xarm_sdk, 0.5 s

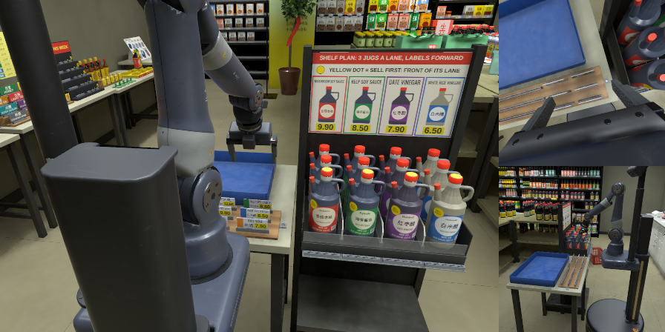R 392 -79 241, 37 -1 -93, -1 -100 1, 110. Base. Camera -480 -220 642, 89 16 -44, 16 -99 -2
arm.set_servo_cartesian([391.7, -79.3, 240.7, 179.5, -21.6, -0.2])
arm.set_gripper_position(850)
base.move(0.0, 0.0, 0.0)

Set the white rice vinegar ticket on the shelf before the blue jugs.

arm.set_servo_cartesian([391.4, -79.4, 186.7, 179.4, -21.7, -0.2])
